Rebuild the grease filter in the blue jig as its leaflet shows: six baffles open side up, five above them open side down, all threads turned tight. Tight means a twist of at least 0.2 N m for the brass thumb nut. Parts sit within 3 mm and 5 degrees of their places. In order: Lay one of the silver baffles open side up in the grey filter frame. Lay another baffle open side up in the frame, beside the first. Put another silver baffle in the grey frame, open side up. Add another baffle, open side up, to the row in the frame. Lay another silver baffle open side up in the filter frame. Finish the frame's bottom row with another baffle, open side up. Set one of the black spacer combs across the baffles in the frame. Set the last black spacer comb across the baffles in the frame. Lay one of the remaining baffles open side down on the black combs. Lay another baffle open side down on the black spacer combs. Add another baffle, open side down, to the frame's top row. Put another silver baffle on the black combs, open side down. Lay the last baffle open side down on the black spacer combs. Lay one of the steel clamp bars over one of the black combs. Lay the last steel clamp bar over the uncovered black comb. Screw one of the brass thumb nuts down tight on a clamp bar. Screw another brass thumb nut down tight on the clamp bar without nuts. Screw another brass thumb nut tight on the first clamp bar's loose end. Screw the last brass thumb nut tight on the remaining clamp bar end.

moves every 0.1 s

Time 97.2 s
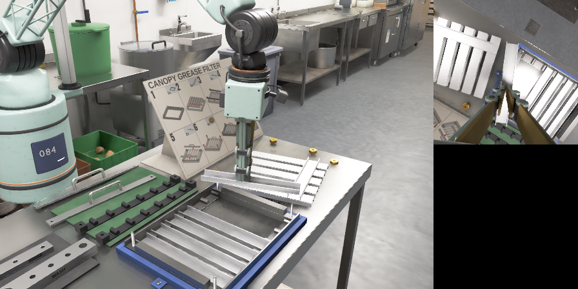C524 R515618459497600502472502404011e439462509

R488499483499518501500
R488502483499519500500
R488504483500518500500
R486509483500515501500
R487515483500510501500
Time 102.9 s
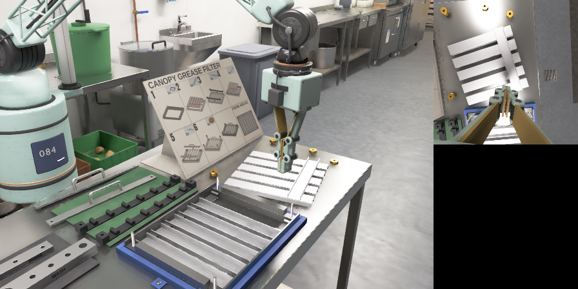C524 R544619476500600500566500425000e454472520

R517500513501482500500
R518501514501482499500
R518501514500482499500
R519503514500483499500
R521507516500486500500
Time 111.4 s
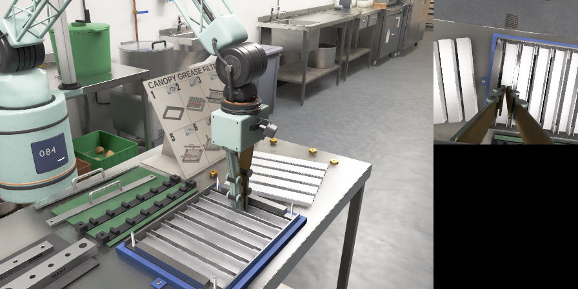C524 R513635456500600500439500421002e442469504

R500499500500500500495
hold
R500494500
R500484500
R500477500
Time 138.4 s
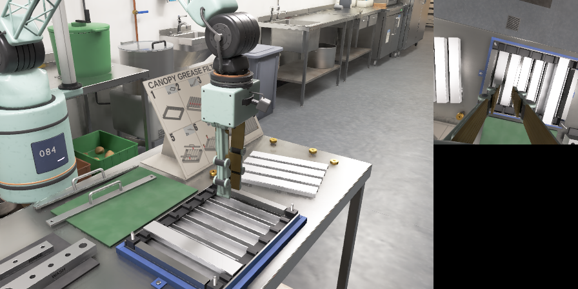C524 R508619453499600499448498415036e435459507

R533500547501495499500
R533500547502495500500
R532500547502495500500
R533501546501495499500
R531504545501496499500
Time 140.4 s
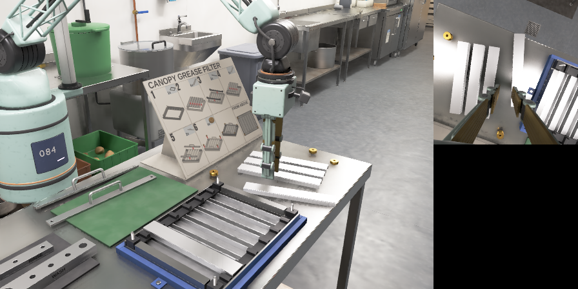C524 R537627485500600500461500408036e453469524

R515500472500493500500
R512500478500495499500
R508501487499497499500
R504500493
R501500498
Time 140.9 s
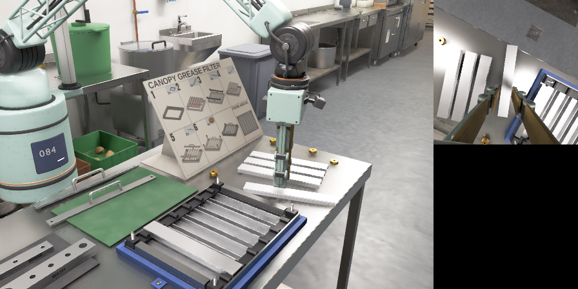C524 R542627476500600500468500405036e456475518

hold
hold
hold
R501504499500500500503
R501509498
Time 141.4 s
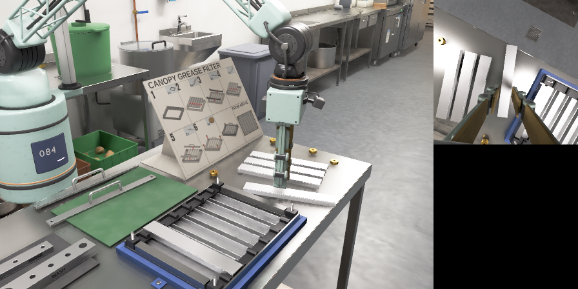C524 R542628476500600500468500405036e456475518

R501512498
R500512499
R500510500
R500508500
R500504500
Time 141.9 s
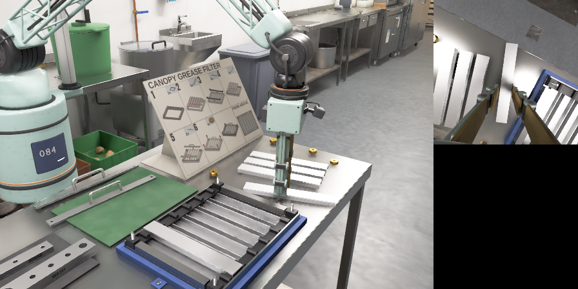C524 R542634475500600500468500405039e457479517

hold
hold
hold
R500500500500500500487
hold
hold
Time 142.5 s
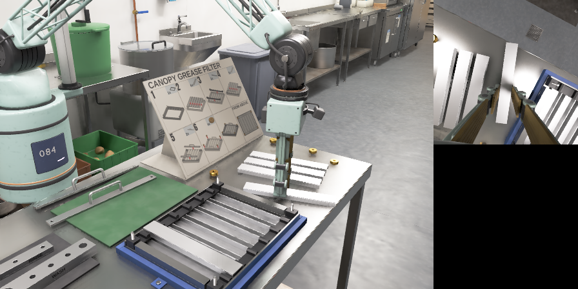C524 R542634475500600500468500405034e458479517

hold
hold
hold
R500499500500500500490
R500497500
R500488500
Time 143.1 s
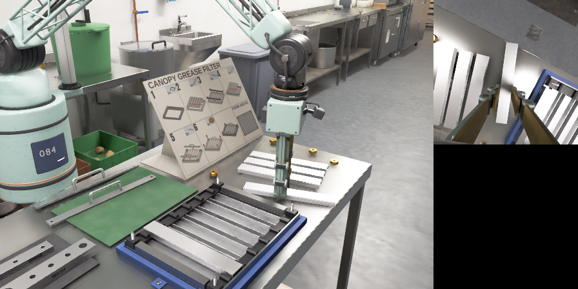C524 R542634475500600500468500405033e457478517

R500476500
R495464495
R486459487500502501500
R475466476501505501500
R465481467502507501500
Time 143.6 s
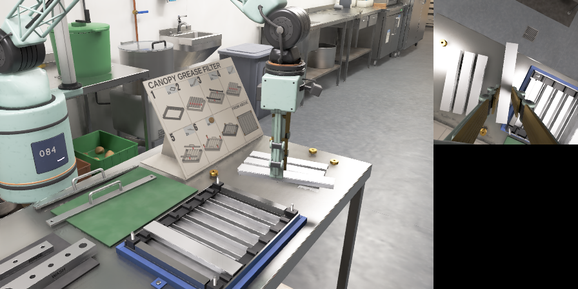C524 R537617470500600499465499406033e449468517

R460495461501508501500
R458500460501508502500
R458498460500508502500
R458500460500508502500
R458500460500508502500
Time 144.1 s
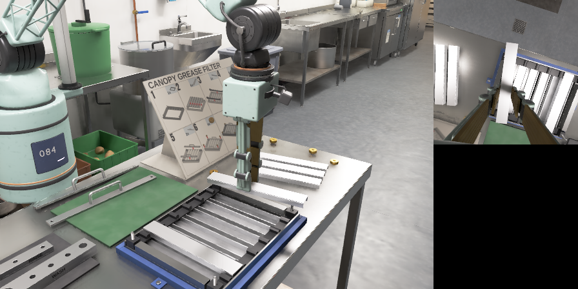C524 R515616450500600502452501412033e437463504

R458500460500507502500
R458500461500507502500
R459500461500508502500
R463505464499507502500
R469512471499504502500
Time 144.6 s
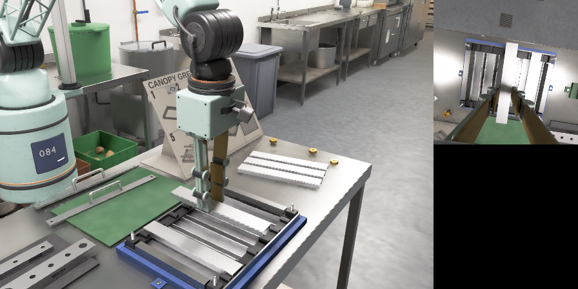C524 R494616430498600503440502420033e426462492

R479518481
R490517491
R497512497
hold
hold
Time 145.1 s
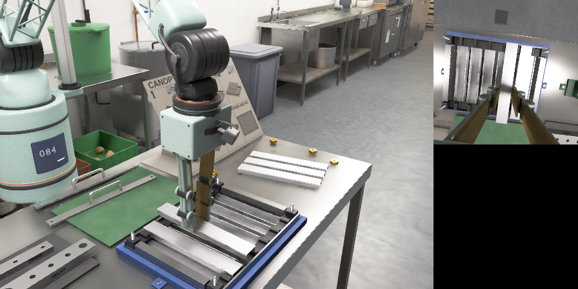C524 R488623424497600502439500421033e425465487

hold
R500500500
hold
hold
R500504500
R500508500
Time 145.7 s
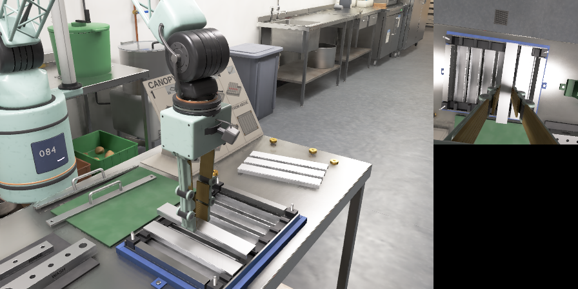C524 R488624424497600502439500421033e425465487

R501510499
R502507499
R501505499499500499500
R500505500498500498500
R499504501498500497500
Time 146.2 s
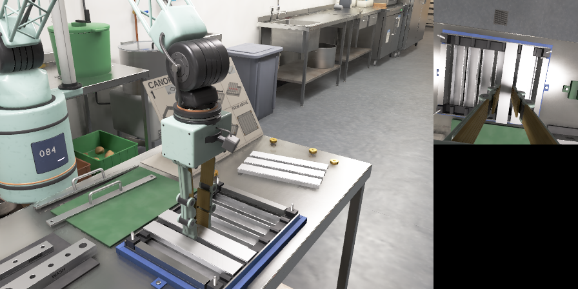C524 R489628424498600501439500421033e426467487

R499502501
hold
R500500500
hold
hold
R500500500500500500510
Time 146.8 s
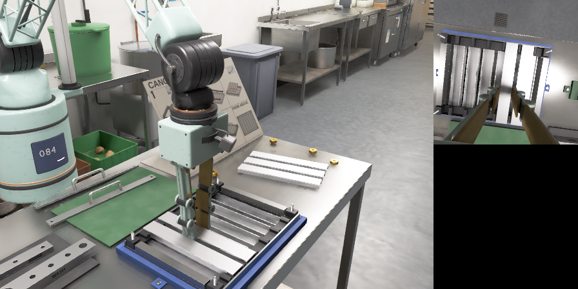C524 R488628424500600500439500421033e426466487

R500500500500500500503
R501498501
R503487504
R506477510
R516476524
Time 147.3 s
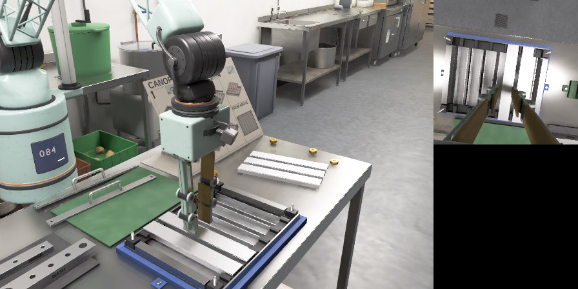C524 R490623426500600500439500421036e425463489

R525485538500499500500
R531494546500497501500
R531497548500496501500
R532501548501495500500
R531501548501495500500
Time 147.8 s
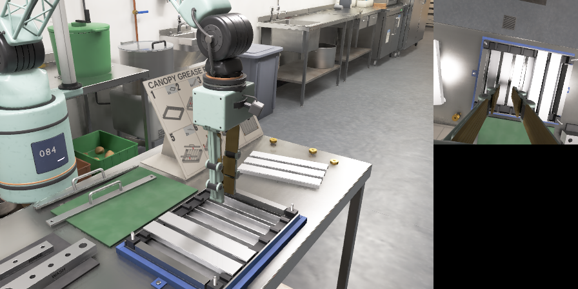C524 R505619448499600499443499418036e433459504

R531500548501495500500
R532500548501495499500
R531500547501496499500
R531500547501496499500
R532501548502495499500
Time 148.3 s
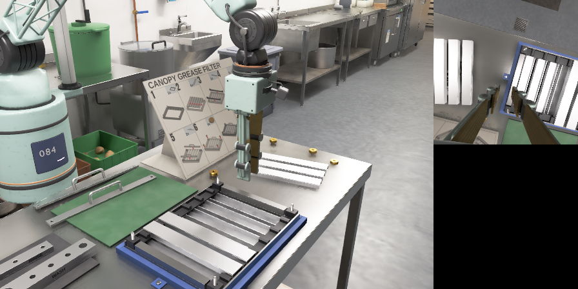C524 R521619473499600499450499413036e442459518

R532501548502495499500
R531501547501495499500
R530503545501496499500
R525510538501497499500
R519517528
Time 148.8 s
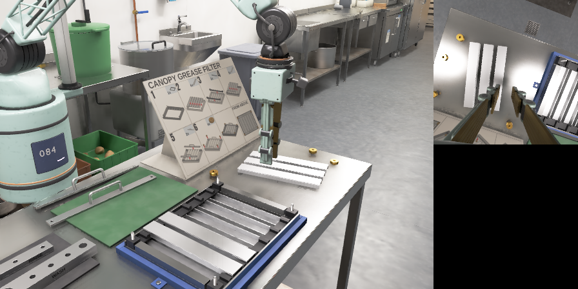C524 R537621496499600499457499410036e452463531

R511519515501499499500
R504516506
R500508500
hold
R500500500
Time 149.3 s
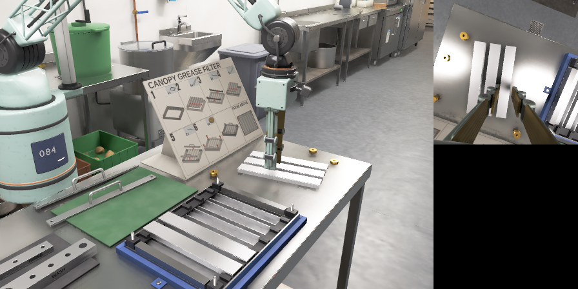C524 R540627500500600500458500409036e455467533

hold
hold
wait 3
R500508500500500500503
R500516501
R500518501
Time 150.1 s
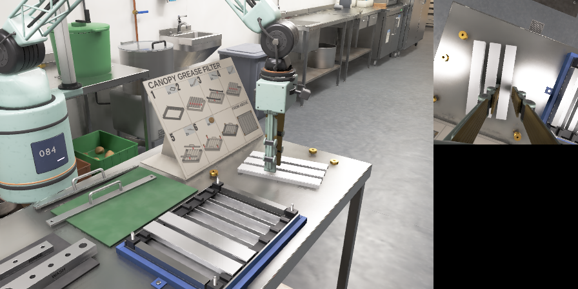C524 R540631501500600500458500409037e456468532

R500513500
hold
R500502500
hold
hold
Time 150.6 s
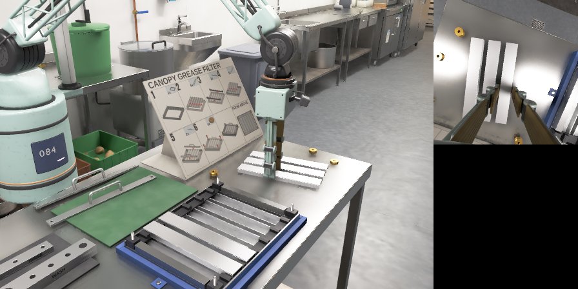C524 R539634501500600500458500409039e458470532

hold
hold
R501500500500500500487
hold
hold
hold
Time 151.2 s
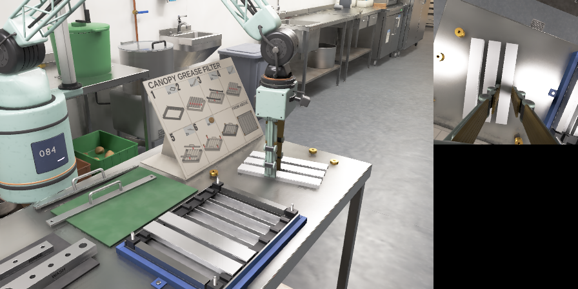C524 R540634501500600500458500409033e458470532

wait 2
R500499500
R500498500500500500490
R500491500
R500480500
R497467496
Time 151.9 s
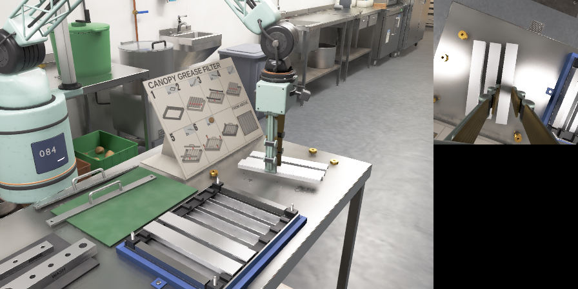C524 R540628501501600500458500409033e456468532

R492458488500501501500
R484463476501502501500
R476478464501504501500
R472493456501505501500
R470499453501505502500
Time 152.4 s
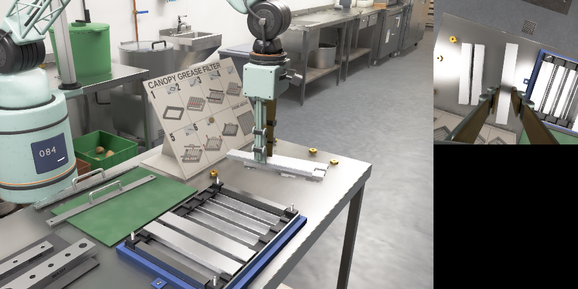C524 R529616485500600501453501412033e446459526

R469499453500504502500
R469500453499504502500
R470500453499505501500
R470500453499505501500
R470500453499504501500
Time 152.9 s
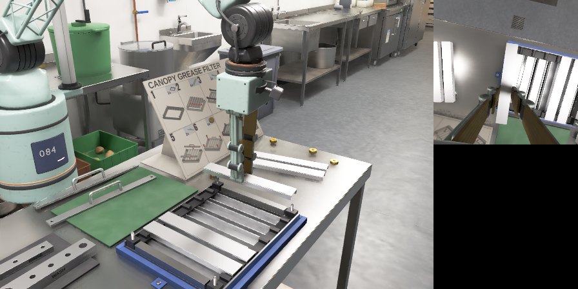C524 R513616460499600502446501416033e437458511

R470499454499504502500
R470500454499505502500
R470501454499505501500
R473506458499504501500
R478513467
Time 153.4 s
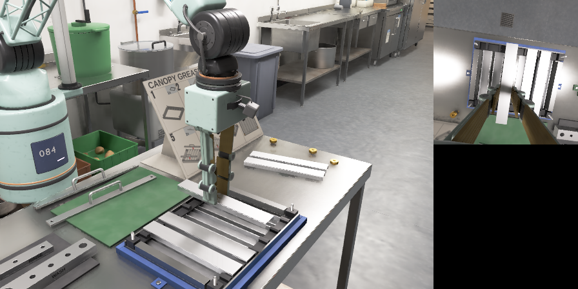C524 R498617437498600503440501420033e429460498

R486518479
R493517490
R499511497
hold
hold
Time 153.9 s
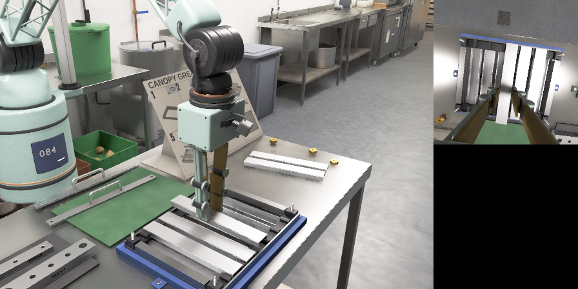C524 R495623433497600502440499420033e429464493

R500499501
hold
hold
R500504500501500500500
R501509499
R502510498
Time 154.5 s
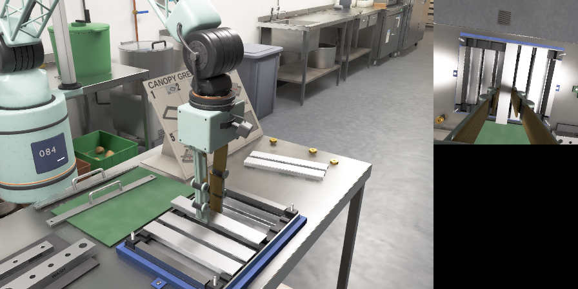C524 R495625433497600502440500420033e430466492

R502507498
R501504499498500498500
R500505500498500497500
R499503501498500497500
R499502501
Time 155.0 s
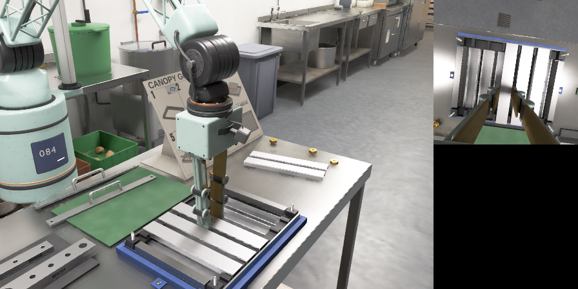C524 R496628433500600500440500420033e430465492

hold
hold
hold
R500500500500500500510
R500500500500500500503
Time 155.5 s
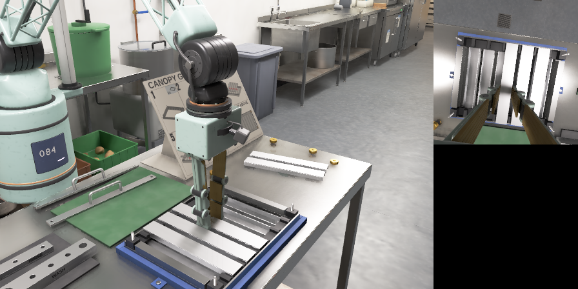C524 R496628433500600500440500420033e430465492

R501493502
R504481506
R511475518
R521480533
R527490544500498501500
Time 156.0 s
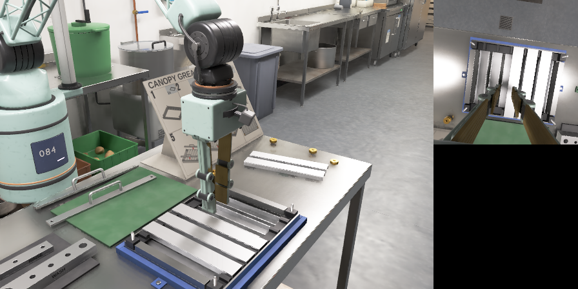C524 R500620440501600500439500420036e430460498

R530496549500496501500
R530499549500495500500
R530501549501496500500
R530500549501496500500
R531501549501495500500
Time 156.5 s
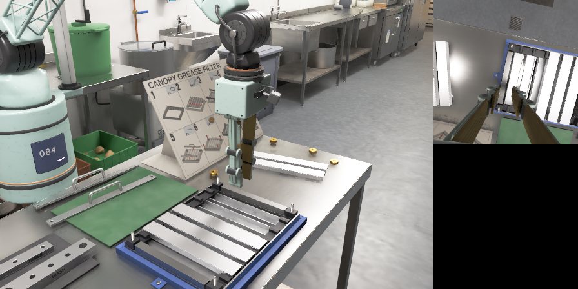C524 R516619466499600499445499416036e439459514

R530500550501495500500
R530500549501496499500
R530500549502496499500
R531501549502495499500
R531501549501495499500
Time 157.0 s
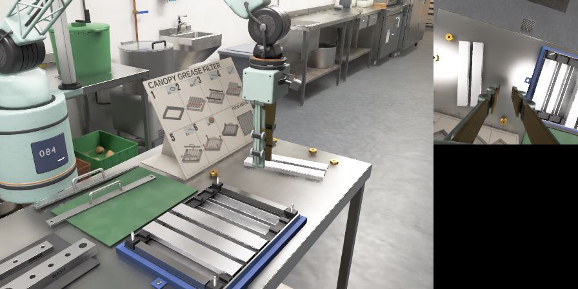C524 R532619491499600499453499412036e448461528

R530501549501495499500
R527506543501496499500
R521514534
R514519523501499499500
R507518511
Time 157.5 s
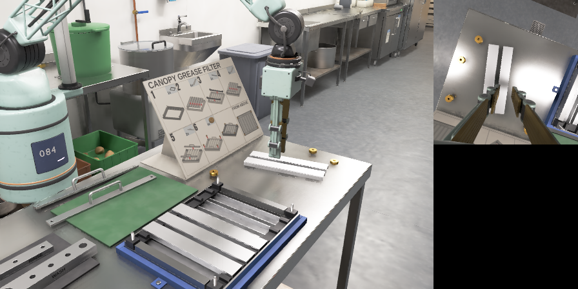C524 R544624511499600499458499409036e457466540

R502512503
hold
hold
hold
hold
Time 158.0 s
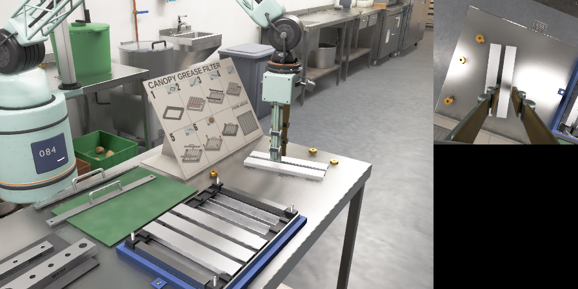C524 R545627512500600500458500409036e458467539

R500501500
hold
hold
hold
R500508500500500500503
R500516500
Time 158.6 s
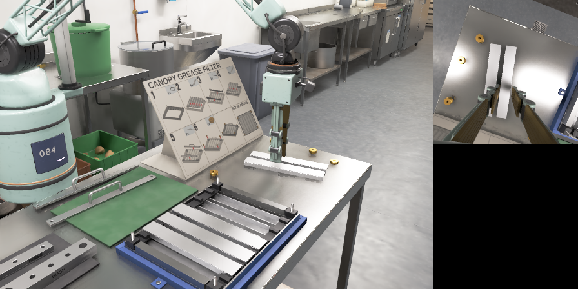C524 R545628512500600500458500409036e459468539

R500518500
R500512500
R500505500
R500502500
hold
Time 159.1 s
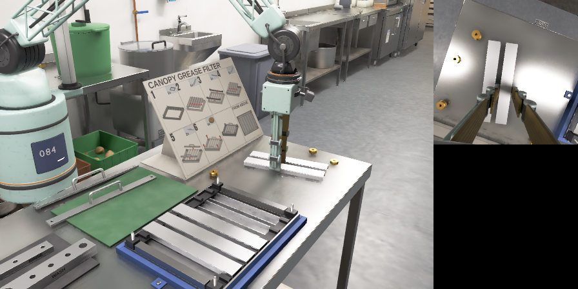C524 R545634512500600500458500409039e461471538

hold
hold
hold
R500500500500500500487
hold
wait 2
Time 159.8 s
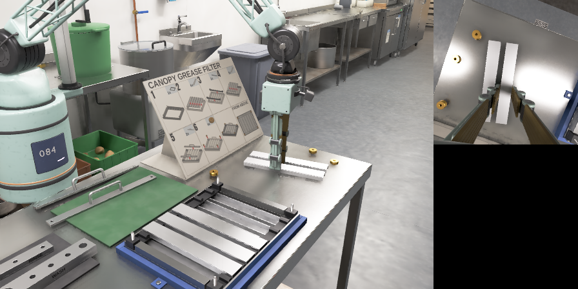C524 R545634512500600500458500409034e461471539

hold
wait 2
R500498500500500500490
R500495500
R500485500
R499474499
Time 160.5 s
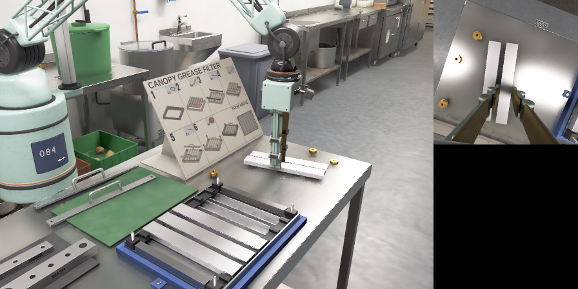C524 R545632512500600500458500409033e460469539

R495462492
R490459482501501501500
R481470468501503501500
R475486458501504501500
R472497452501505501500
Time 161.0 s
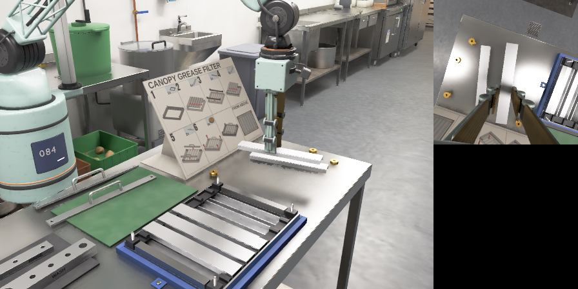C524 R538616500500600500455500411033e450460534

R471499452501505502500
R471500452500505502500
R471500452499505502500
R471500452499505501500
R471499452499504501500
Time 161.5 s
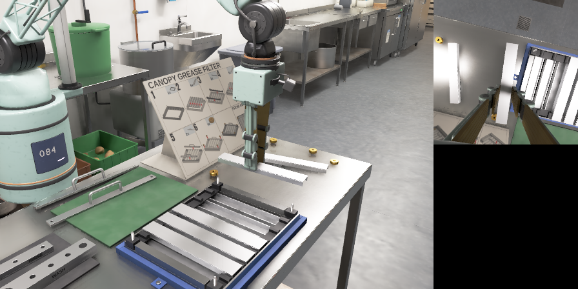C524 R523616476499600502447501415033e442459519

R471500451499504501500
R471500451499505502500
R471501452499505502500
R472503455499504502500
R477509462
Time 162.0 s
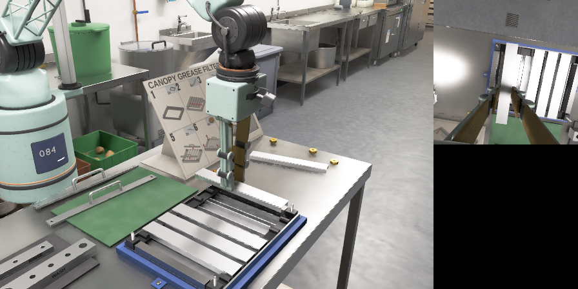C524 R507616451497600503440501420033e434460504

R483516471499501500500
R490518484
R496514494
R499508499
hold
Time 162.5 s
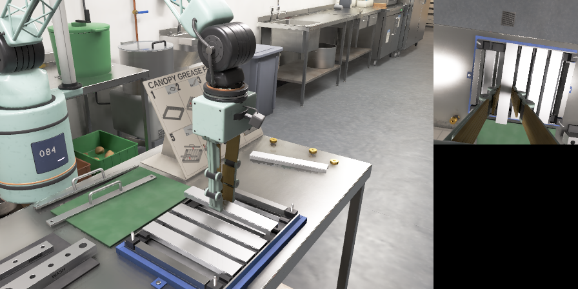C524 R502623443497600502440500420033e433464498

hold
hold
hold
R500504500
R500508500
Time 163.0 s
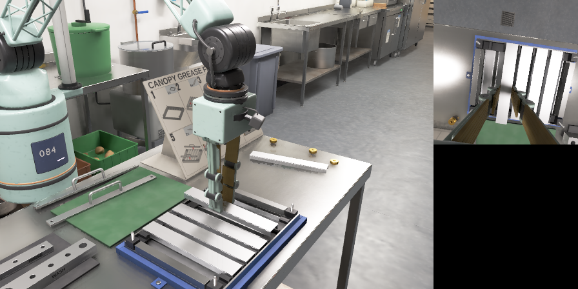C524 R502624443497600502440500420033e433464498

R501510499
R502507499
R501504499499500499500
R500504500498500498500
R499503501
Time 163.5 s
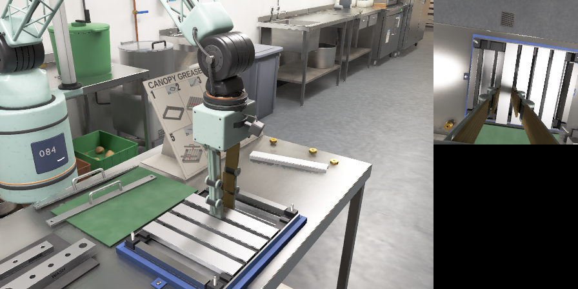C524 R503628442499600501440500420033e434466497

R499503501499500498500
hold
hold
hold
hold
